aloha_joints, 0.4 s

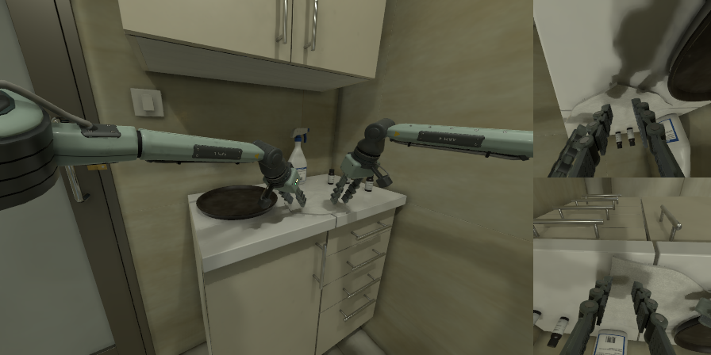R joints 4 108 5 102 -83 71 -153, 532 -515 894, 44 -10 -89, 22 98 0, 32. L joints 115 -16 -108 62 -70 37 -161, 586 -371 892, 35 -62 -70, 87 49 0, 32. Torso joints 209. Camera 151 -43 1118, 86 -44 -27, -46 -89 0
[2.014, -0.283, -1.878, 1.088, -1.227, 0.643, -2.809, 0.28, 0.075, 1.878, 0.085, 1.780, -1.443, 1.238, -2.671, 0.27, 0.209]

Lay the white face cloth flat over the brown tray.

[1.984, -0.299, -1.895, 1.080, -1.247, 0.639, -2.801, 0.28, 0.093, 1.842, 0.038, 1.804, -1.488, 1.217, -2.656, 0.27, 0.209]
